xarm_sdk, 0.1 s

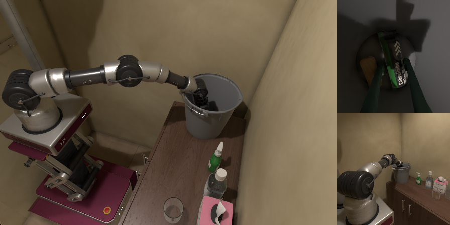R 723 394 39, 25 14 -96, 83 48 28, 58. Camera 749 -398 955, -20 63 -75, 95 32 3
arm.set_servo_cartesian([722.9, 394.2, 39.0, 163.6, 0.0, 120.0])
arm.set_gripper_position(514)

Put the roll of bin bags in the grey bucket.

arm.set_servo_cartesian([722.9, 394.3, 38.9, 163.6, 0.0, 120.0])
